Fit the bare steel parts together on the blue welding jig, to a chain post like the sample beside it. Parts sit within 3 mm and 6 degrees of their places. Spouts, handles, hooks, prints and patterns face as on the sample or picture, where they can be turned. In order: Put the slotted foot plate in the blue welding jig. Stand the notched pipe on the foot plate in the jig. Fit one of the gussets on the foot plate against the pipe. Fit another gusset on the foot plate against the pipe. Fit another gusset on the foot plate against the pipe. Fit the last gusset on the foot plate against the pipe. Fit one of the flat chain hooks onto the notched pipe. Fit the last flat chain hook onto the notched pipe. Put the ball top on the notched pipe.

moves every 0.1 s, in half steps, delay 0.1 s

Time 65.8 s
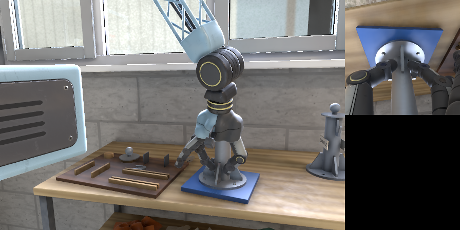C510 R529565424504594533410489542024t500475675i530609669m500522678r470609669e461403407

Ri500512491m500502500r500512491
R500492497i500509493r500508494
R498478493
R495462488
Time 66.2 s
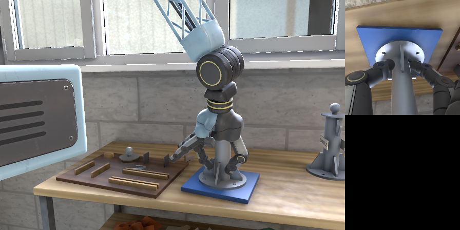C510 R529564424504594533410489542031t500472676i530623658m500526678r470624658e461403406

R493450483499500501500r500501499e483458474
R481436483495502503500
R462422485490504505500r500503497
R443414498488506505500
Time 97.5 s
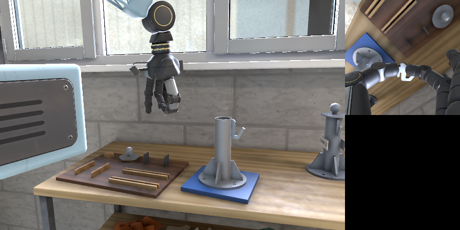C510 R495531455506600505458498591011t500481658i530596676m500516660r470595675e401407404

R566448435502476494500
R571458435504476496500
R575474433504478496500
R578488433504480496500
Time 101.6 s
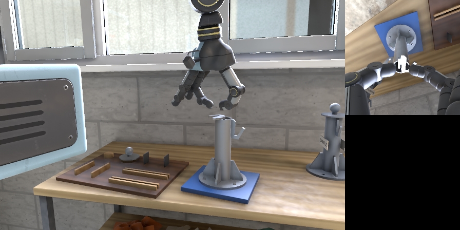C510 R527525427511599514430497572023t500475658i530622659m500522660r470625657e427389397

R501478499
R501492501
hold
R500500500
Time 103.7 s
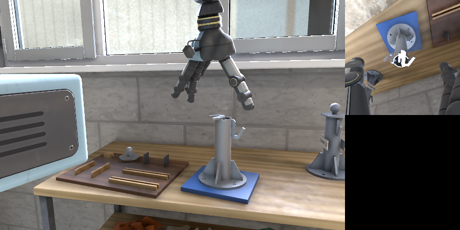C510 R527520427511599513430498572152t500407676i530622659m500591678r470625657e425388394

Re488524484
Re489526482
Re489526482
Re491526484
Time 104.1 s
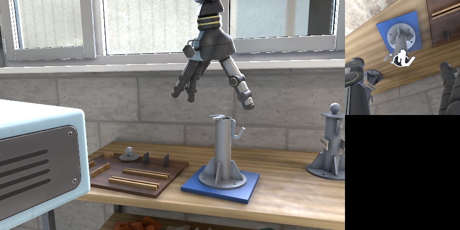C510 R527520427510599514430498572152t500407676i530622659m500591678r470625657e423393391

Re491524486
Re492522488
R500502500e494518492
Re497514495
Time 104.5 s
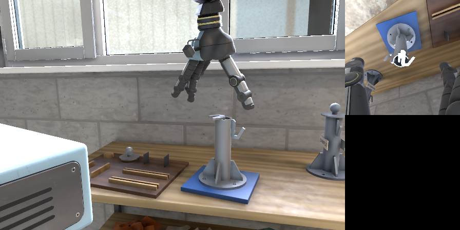C510 R527520427510599514430498572152t500407676i530622659m500591678r470625657e421398387

hold
hold
hold
hold
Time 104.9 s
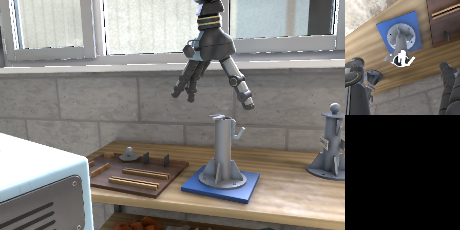C510 R527520427510599513430498572152t500407676i530622659m500591678r470625657e421400387

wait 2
R500506500e500506500
R500520500e500520500
R500532500e500532500
R500532500e499534499
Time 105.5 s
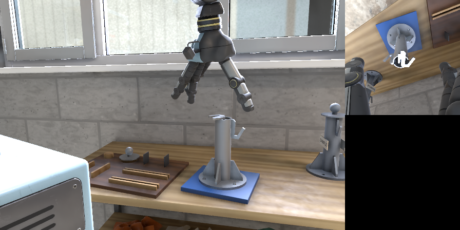C510 R527522427510599513430498572152t500407676i530622659m500591678r470625657e421401387

R500520500e499522499
hold
hold
R500500500501500499500t500501500i500502498
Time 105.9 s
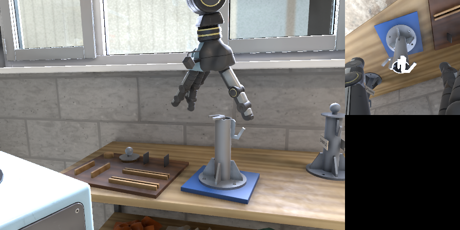C510 R527526427510599513430498572152t500407676i530622659m500591678r470625657e421406387

R494498498504496493500t500504500m500496500
R487492497508490485500t500507500m500493500
R482490500511486478500t500510499m500490499
R480490498511484475500t500510499m500490499
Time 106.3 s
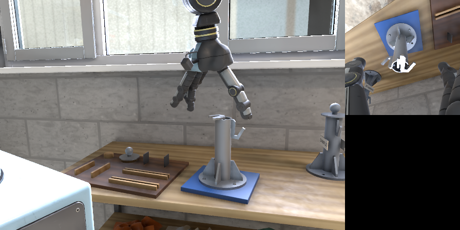C510 R526526427515598517428499569152t500411677i530622660m500586679r470625657e418404383

R480490498511484472500t500509499m500490499
R479490497510484471500t500508500m500490500
R477492499508484470500t500507500m500490500
R477494501507484468500t500507500m500489500
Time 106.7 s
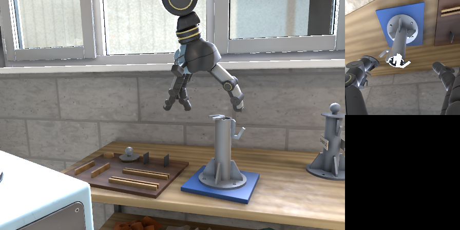C510 R522523427530592527421508561128t500422676i530621660m500574678r470625657e412396372

R479494500507486468500t500507500m500488500
R482494500507488471500t500507500m500488500
R484500497503490476500t500507500m500488500
R490504496499492483500t500508500m500488500
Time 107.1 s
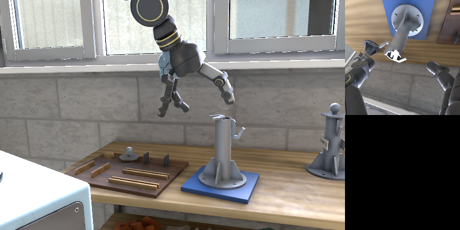C510 R518522427546582535418523553107t500430676i530621660m500560678r470625657e414387358

R490498499499494486500t500509500m500488500
R490494502502494486500t500509499m500488500e565474456
R492494501502494486500t500509499m500488500e552482469
R490496505500492482500t500510500m500488500
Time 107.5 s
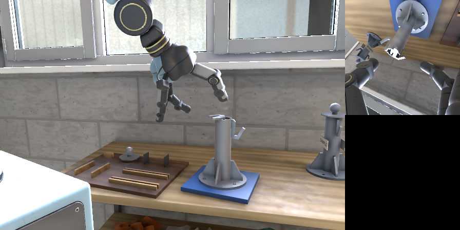C510 R516522427554576537419533549084t500439676i530621660m500546678r470625657e428381347

R483500507498490475500t500510500m500488500
R480502504495490469500t500510500m500488500
R482502505494492468500t500511500m500495500
R483506507492494466500t500511500m500495500
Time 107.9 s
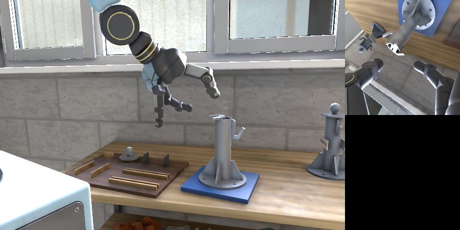C510 R514522428563566540423547543060t500449676i530621660m500532678r470625657e430381347

R485508508489496467500t500512500m500497500
R486510506487498467500t500512500
R486510506484500467500t500512500m500498500e426546563
R488510508483502468500t500502499m500496499e422554564
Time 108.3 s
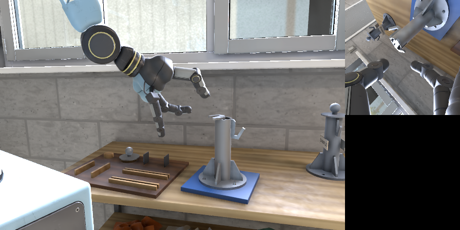C510 R511523429576553538435567536042t500461676i530621660m500527678r470625657e420386358

R491512510481506470500t500509497i500501499m500482494r500497502
R492514509481508470500t500502500i500503497m500500501r500499500
R495518509480510471500t500503501m500504502r500501499
R495518509479510473500t500502502m500509503
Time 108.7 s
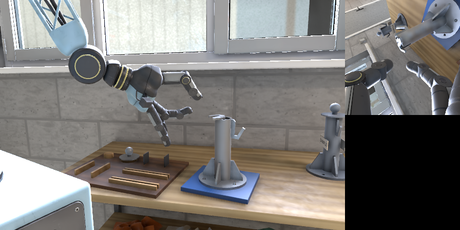C510 R510525431587540530453584527024t500469674i530621661m500517675r470620661e405398371

R496518510477512474500t500502501i500505496r500503497
R498518509479514476500t500502500r500504496
R499518510479516479500m500501500
R501518508480516480500i500501499
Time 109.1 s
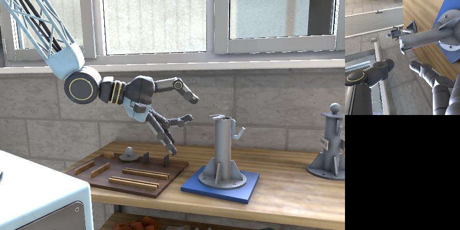C510 R509528433595526517471594516031t500471676i530623658m500525678r470620661e394412383

R501518508482516481500
R502518507481514483500
R502516507484514485500
R502512504488510489500
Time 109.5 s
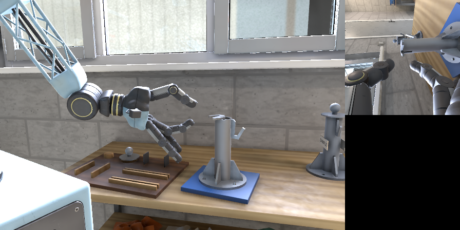C510 R509532434599513502487599503031t500471676i530625657m500526678r470621660e390427394

R500506503494506495500
hold
hold
hold
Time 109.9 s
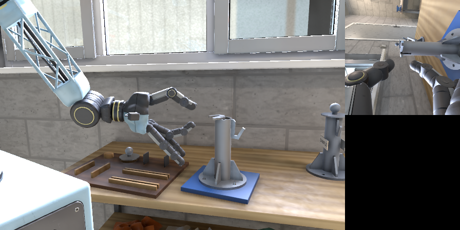C510 R509533435600510498490600499031t500471676i530625657m500526678r470621660e390430396

R520500504500510500500t500503500m500496500r500504496
R540502509501518499500t500505500m500495500
R549504508501520499500m500495500
R543502503501514499500t500505500m500494500r500504496
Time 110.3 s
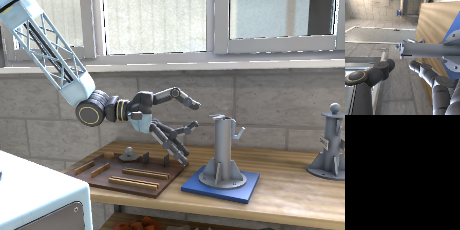C510 R513533436599509492491600500027t500473676i530625657m500524678r470621661e393431399

R537502498t500505500m500494500
R532502497t500505500m500494500
R520500496t500505500m500494500
Rt500505500m500494500
